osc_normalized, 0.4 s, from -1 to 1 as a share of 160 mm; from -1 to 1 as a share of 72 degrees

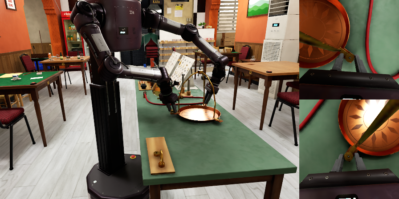R 325 157 42, 5 37 -93, 99 -13 0, 32. L 415 425 43, -27 -26 -93, -69 73 -1, 32. Base. Camera 979 -826 492, -62 73 -31, 77 64 -3

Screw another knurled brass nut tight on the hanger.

[0.009, 0.004, 0.003, 0.000, -0.001, 0.404, 0.99, -0.015, 0.009, -0.006, -0.003, 0.007, 0.684, 0.41, 0.000, 0.000, 0.000]
